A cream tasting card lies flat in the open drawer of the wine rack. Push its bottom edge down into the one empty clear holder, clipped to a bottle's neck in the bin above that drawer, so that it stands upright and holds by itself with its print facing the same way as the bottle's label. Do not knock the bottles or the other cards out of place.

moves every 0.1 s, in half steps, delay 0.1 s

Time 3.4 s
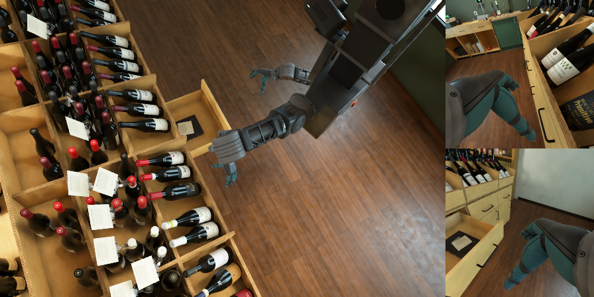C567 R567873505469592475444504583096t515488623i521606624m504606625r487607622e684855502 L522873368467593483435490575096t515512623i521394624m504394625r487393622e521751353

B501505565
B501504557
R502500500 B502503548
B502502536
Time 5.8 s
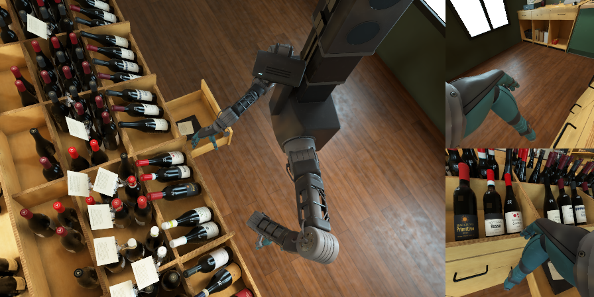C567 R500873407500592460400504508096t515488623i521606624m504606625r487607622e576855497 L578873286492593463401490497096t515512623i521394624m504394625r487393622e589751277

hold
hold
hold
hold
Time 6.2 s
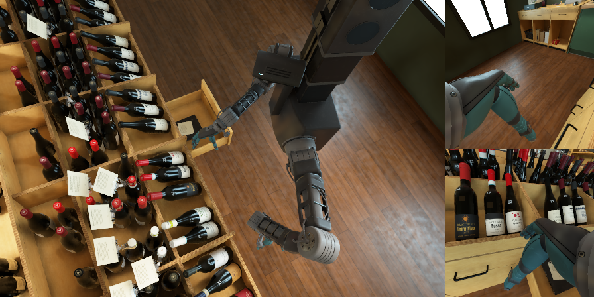C567 R501873407500592460400504508096t515488623i521606624m504606625r487607622e576855497 L578873287492593463401490497096t515512623i521394624m504394625r487393622e590751277

hold
R498502502
R492510518497502495500
R484518538496504491500
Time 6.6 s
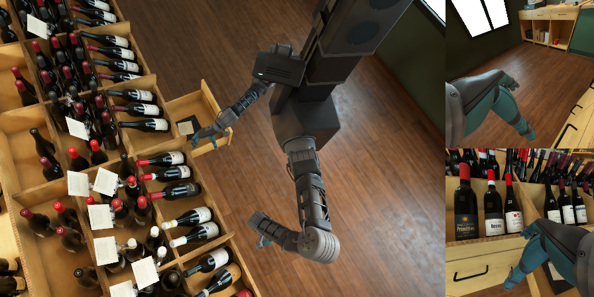C567 R500873408501591459400504508096t515488623i521606624m504606625r487607622e576855497 L578873287492593463401490497096t515512623i521394624m504394625r487393622e590751277

R481526562495504487500
R482530578495506485500
R487530591493508485500
R493528600493510485500e522468571
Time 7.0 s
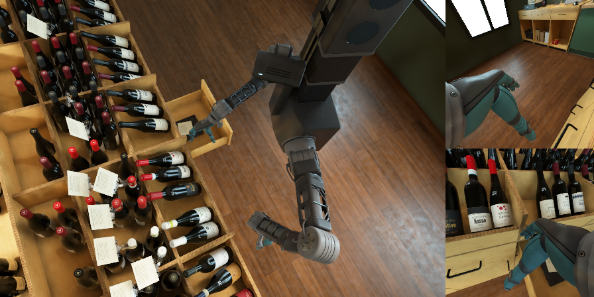C567 R497879422508589456402515512096t515488623i521606624m504606625r487607622e577852505 L578873287492593463401490497096t515512623i521394624m504394625r487393622e590751277

R498526603495510485500
R498522603497510486500
R500522602499512486500
R504524603499512484500
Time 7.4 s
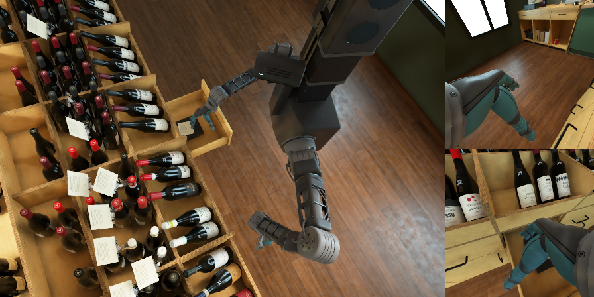C567 R496885444514586451405526519096t515488623i521606624m504606625r487607622e582845520 L578873287492593463401490497096t515512623i521394624m504394625r487393622e590751277

R504526602501512484500
R504528602503514485500
R498534597501516487500
R496544593501516487500
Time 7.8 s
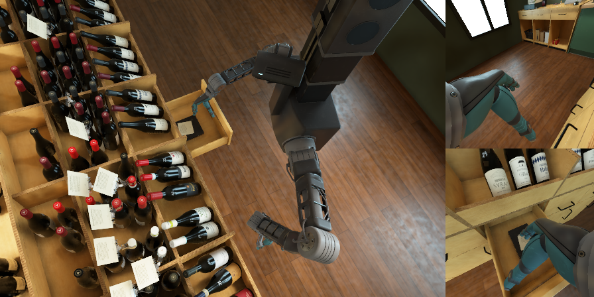C567 R497890467519584450412537528096t515488623i521606624m504606625r487607622e587836531 L578873287492593463401490497096t515512623i521394624m504394625r487393622e590751277

R489560580497518488500
R481576563494520491500e497506497
R476588540493518495500
R476592522494514499500
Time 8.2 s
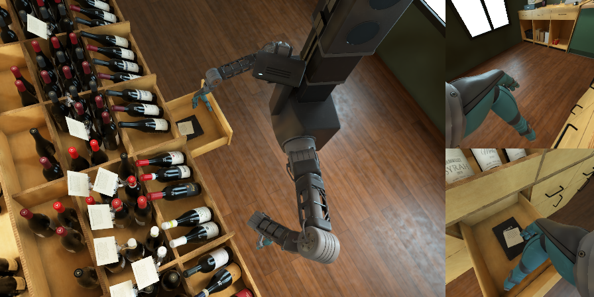C567 R494905483519581444419545539096t515488623i521606624m504606625r487607622e589834533 L578873287492593463401490497096t515512623i521394624m504394625r487393622e590751277

R479582505495512503500
R481570496497508503500
R484552493498504502500
R489536494498502502500
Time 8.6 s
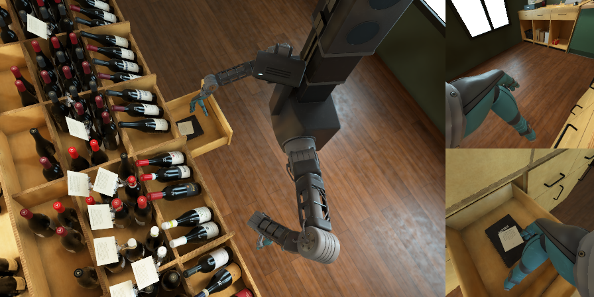C567 R489922483514579440422546542096t515488623i521606624m504606625r487607622e585841526 L578873287492593463401490497096t515512623i521394624m504394625r487393622e590751277

R495520497
hold
hold
hold
R480508484
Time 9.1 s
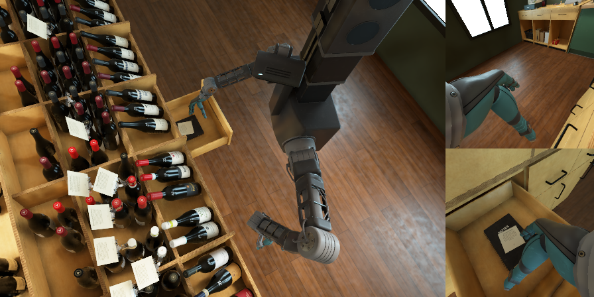C567 R488925483513578439422546543096t515488623i521606624m504606625r487607622e583843523 L578873287492593463401490497096t515512623i521394624m504394625r487393622e590751277

R462516467
R445524453
R439530446
R434536443
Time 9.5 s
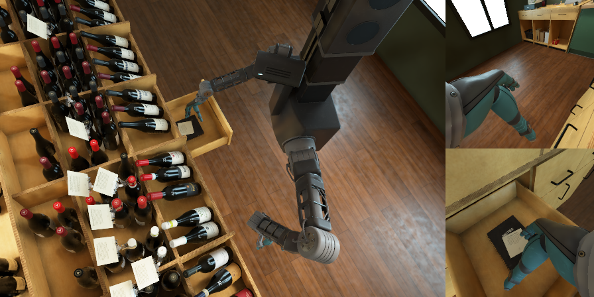C567 R481929476513578439422546542096t515488623i521606624m504606625r487607622e576847518 L578873287492593463401490497096t515512623i521394624m504394625r487393622e590751277

R434540443500502500500
R442540449
R456540458
R470538474
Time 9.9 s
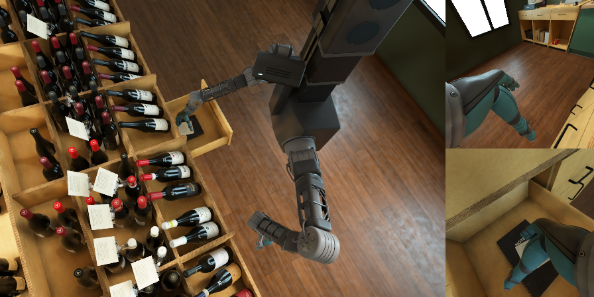C567 R467937464513578439422546543096t515488623i521606624m504606625r487607622e561851504 L578873287492593463401490497096t515512623i521394624m504394625r487393622e590751277

R480534484
R490526492500502502500
R499520496500504502500
R502516500502506500500
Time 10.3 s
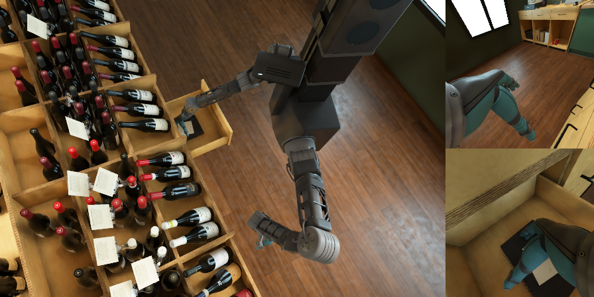C567 R462944460512578439422546543096t515488623i521606624m504606625r487607622e553851497 L578873287492593463401490497096t515512623i521394624m504394625r487393622e590751277

R500512500500506500500
R504506501500506500500
R513502503500506500500
R525500503
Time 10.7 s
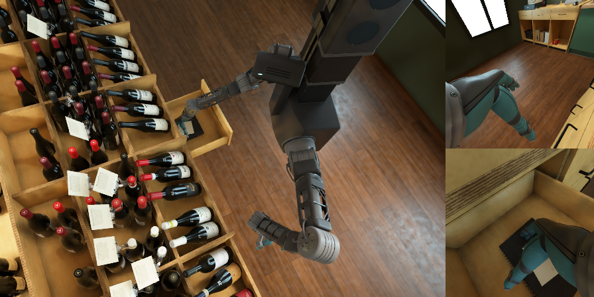C567 R462947460509578439424545546096t515488623i521606624m504606625r488607622e553852495 L578873287492593463401490497096t515512623i521394624m504394625r487393622e590751277

R532500505500504500500
R536500506500506500500
R536502506500506500500
R536502506500504500500
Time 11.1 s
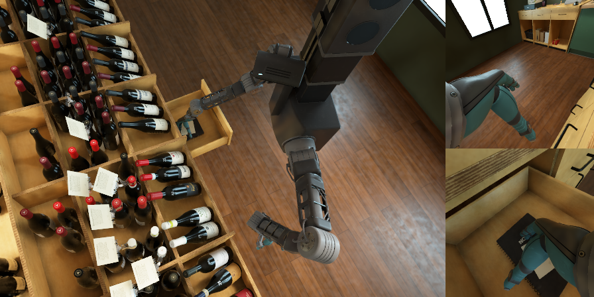C567 R469947461507578438426545549096t515488623i521606624m504606625r488607622e561853497 L578873287492593463401490497096t515512623i521394624m504394625r487393622e590751277

R534500507500504500500
R530500506500506500500
R521500504500506500500
R508492500500504500500
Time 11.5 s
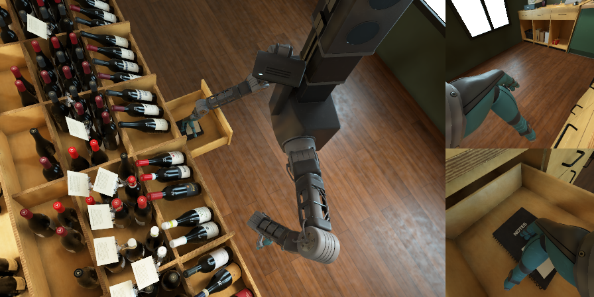C567 R476947462504579438428545552096t515488623i521606624m504606625r488607622e569854499 L578873287492593463401490497096t515512623i521394624m504394625r487393622e590751277

R498482500502506500500
R500482508510512498500
R505490515520516498500e515504484
R507500521526518496500
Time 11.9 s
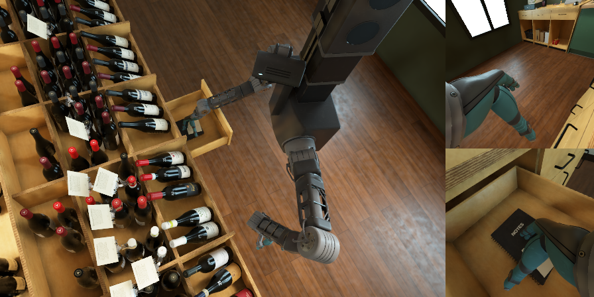C567 R477944463501581441431544558096t515488623i521606624m504606625r488607622e573854498 L578873287492593463401490497096t515512623i521394624m504394625r487393622e590751277

R505506523528518496500
R505510521526520496500e497504478
R507512521526520496500e490502490
R505512523526518496500e483500496
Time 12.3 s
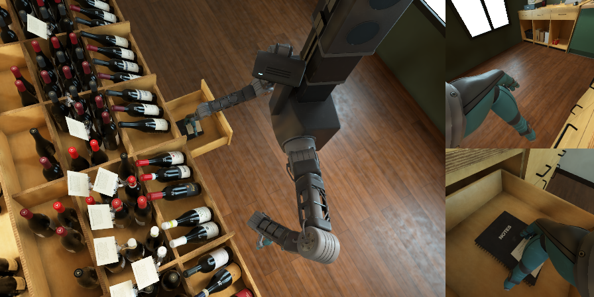C567 R478945468496591458442533574096t515488623i521606624m504606625r488607622e574855493 L578873287492593463401490497096t515512623i521394624m504394625r487393622e590751277

R503510524526518496500e477500497
R503510524528520496500e471498498
R505512521528520496500e466498495
R505518521526518496500e461498490
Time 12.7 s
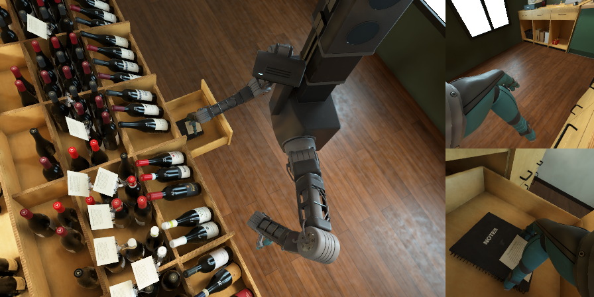C567 R479948474494597477454517587096t515488623i521606624m504606625r488607622e570855492 L578873287492593463401490497096t515512623i521394624m504394625r487393622e590751277

R504522520524516497500e458496487
R503514512514510499500
R501504504506504499500
hold
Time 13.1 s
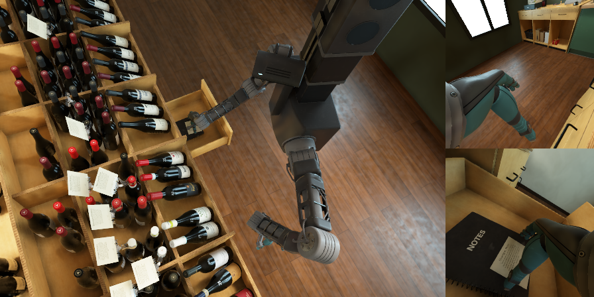C567 R479952479494600494465503594096t515488623i521606624m504606625r488607622e562855490 L578873287492593463401490497096t515512623i521394624m504394625r487393622e590751277

R500500500
R500500500498502500500
R499504496498508500500
R500508490502514500500
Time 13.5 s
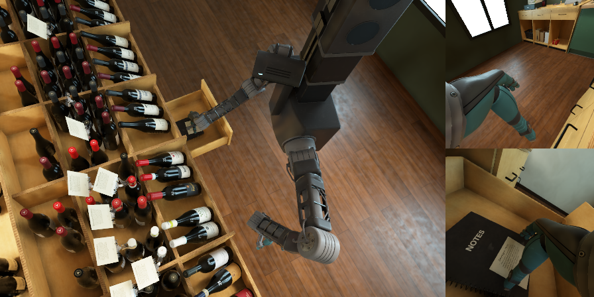C567 R480952479494600495466503594096t515488623i521606624m504606625r488607622e562855490 L578873287492593463401490497096t515512623i521394624m504394625r487393622e590751277

R499508488509512502500
R500508492515504505500
R502508498515500505500
R502508500513500503500
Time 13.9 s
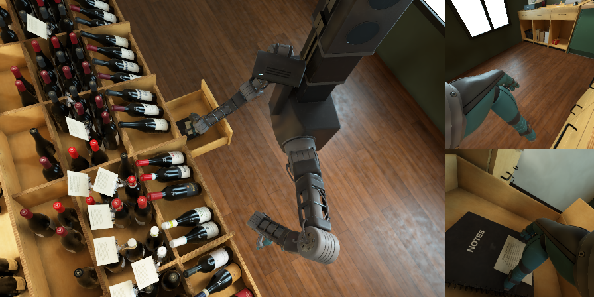C567 R480954478493600501472497596096t515488623i521606624m504606625r488607622e559855484 L578873287492593463401490497096t515512623i521394624m504394625r487393622e590751277

R499504506
R497500513
R495500526
R493502532
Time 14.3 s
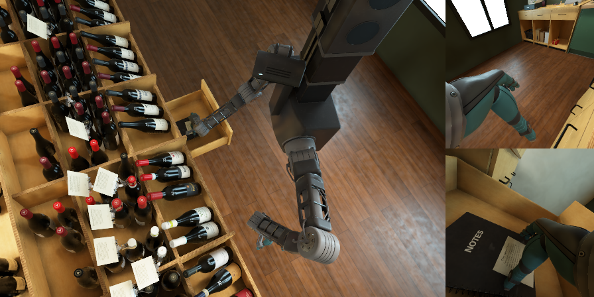C567 R479954479491599507472491596096t515488623i521606624m504606625r488607622e557854482 L578873287492593463401490497096t515512623i521394624m504394625r487393622e590751277

R491504535491500498500
R492506537485500495500
R492508541485500495500
R492506539487500497500
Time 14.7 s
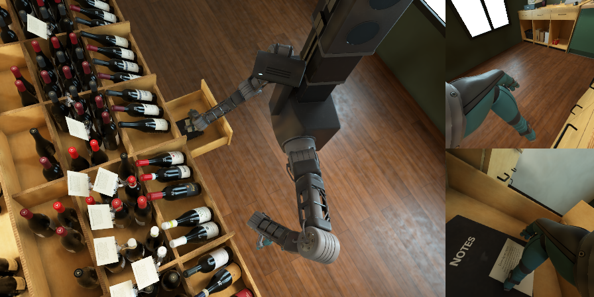C567 R478955486493600501472497596096t515488623i521606624m504606625r488607622e557854487 L578873287492593463401490497096t515512623i521394624m504394625r487393622e590751277

R491504535492500500500
R493500532
R493500526
R494500520
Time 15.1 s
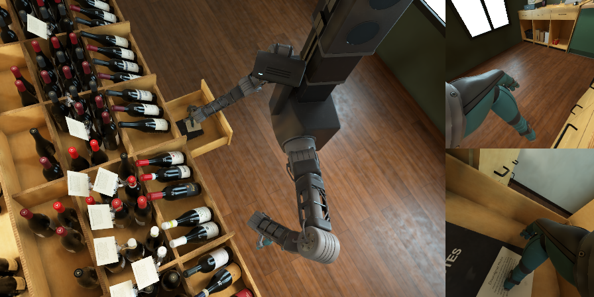C567 R476956494494600495472503596096t515488623i521606624m504606625r488607622e557853492 L578873287492593463401490497096t515512623i521394624m504394625r487393622e590751277

R490504510500500498500
R488506501498500498500
R491504496
hold
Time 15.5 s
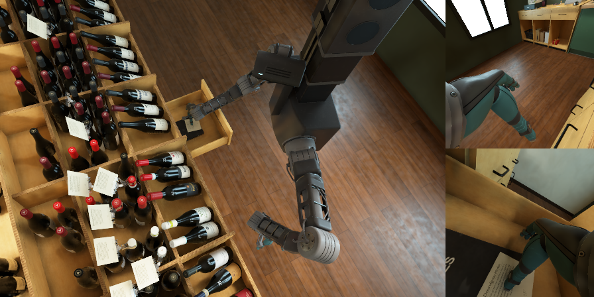C567 R474957496495600494472505596096t515487623i521606624m504606625r488607622e554852492 L578873287492593463401490497096t515512623i521394624m504394625r487393622e590751277

R502502500
hold
R500500500
R500492500t500501501
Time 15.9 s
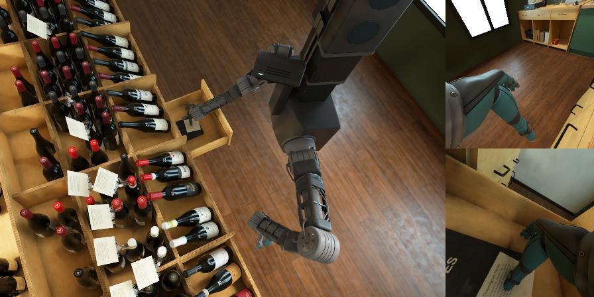C567 R474957496495600493472505596096t515487623i521606624m504606625r488607622e554852491 L578873287492593463401490497096t515512623i521394624m504394625r487393622e590751277

R502482498
R504478483
R509478465502502500500e514504499
R511486446502504500500t500499500e507504486
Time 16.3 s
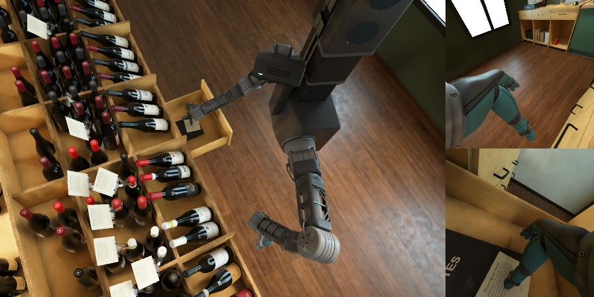C567 R474953494495600494473505596096t515488623i521606624m504606625r488607622e557853493 L578873287492593463401490497096t515512623i521394624m504394625r487393622e590751277

R512496442502504502500
R511504448
R510510461502502500500
R506510478509502502500
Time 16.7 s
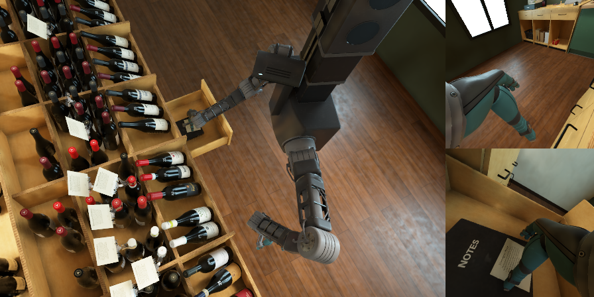C567 R477953482494600495475503597096t515487623i521606624m504606625r488607622e558854488 L578873287492593463401490497096t515512623i521394624m504394625r487393622e590751277

R500510490515500505500
R499510496515500505500
R500508500513500503500
R499504506
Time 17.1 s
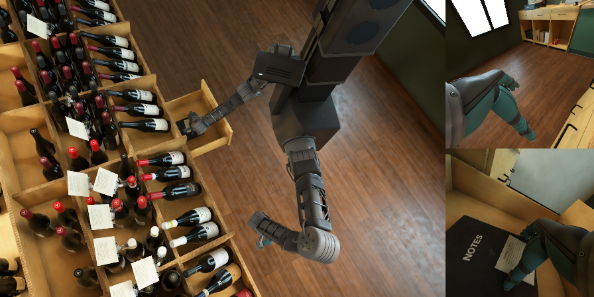C567 R477955480491599505475493597096t515487623i521606624m504606625r488607622e555854483 L578873287492593463401490497096t515512623i521394624m504394625r487393622e590751277

R499502515
R498506527493500497500
R494508536485500495500t500502501
R493508542485500495500
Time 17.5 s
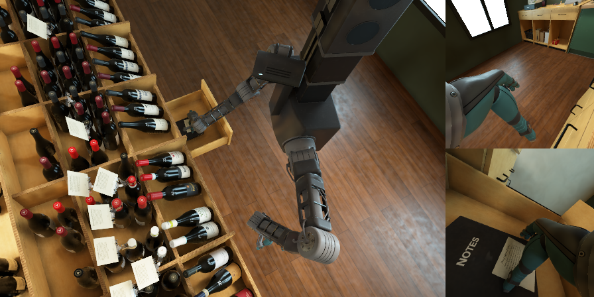C567 R477956484492600503475495597096t515485622i521606624m504606625r488607622e554853483 L578873287492593463401490497096t515512623i521394624m504394625r487393622e590751277

R492506541487500497500t500503501
R494504536t499503501
R493502534
R494500528
